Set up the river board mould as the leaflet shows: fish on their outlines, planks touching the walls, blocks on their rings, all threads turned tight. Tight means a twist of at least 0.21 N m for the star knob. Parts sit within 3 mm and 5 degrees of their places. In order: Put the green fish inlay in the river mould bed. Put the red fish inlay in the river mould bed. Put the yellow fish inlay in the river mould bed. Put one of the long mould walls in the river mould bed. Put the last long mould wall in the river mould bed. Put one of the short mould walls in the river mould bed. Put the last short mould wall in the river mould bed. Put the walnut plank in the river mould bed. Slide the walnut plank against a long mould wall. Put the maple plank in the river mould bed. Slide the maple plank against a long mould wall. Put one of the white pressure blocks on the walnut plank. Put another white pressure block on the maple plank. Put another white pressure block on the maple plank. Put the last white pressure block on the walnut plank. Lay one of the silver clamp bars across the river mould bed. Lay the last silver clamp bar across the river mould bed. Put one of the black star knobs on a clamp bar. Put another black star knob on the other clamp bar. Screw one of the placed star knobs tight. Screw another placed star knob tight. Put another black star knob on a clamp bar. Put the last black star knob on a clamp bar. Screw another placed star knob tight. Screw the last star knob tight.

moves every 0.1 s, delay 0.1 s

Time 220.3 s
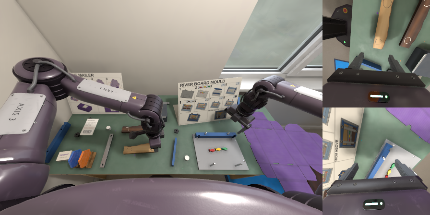C552 R598643328500600500554500416110e623549263 L482643301501600500475500597088e411545303 E500552

L438499503500484501500e443498468
L438501503500484500500e446500461
L438500504500483500500e449501455
L437500503500483500500e454503450
L438500503500483500500e461504448
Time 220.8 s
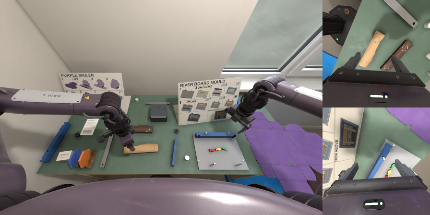C552 R598643328500600500554500416110e623549264 L448643303500600500446500584092e381545280 E500552

L438500503500483500500
L438500503500483501500
L438499503500483501500
L438499504500484501500
L438500504500484500500
